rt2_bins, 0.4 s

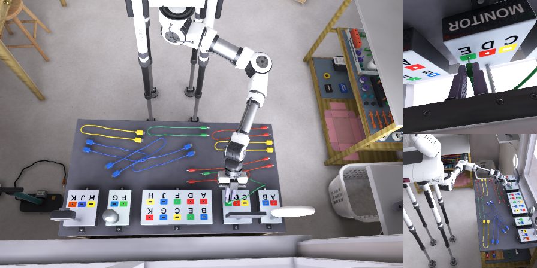R 879 189 858, 67 -4 -74, 7 100 0, 12. Base. Camera 1049 -59 1980, -38 13 -92, 9 99 10

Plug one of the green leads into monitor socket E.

0 129 127 116 128 128 128 255 128 128 128
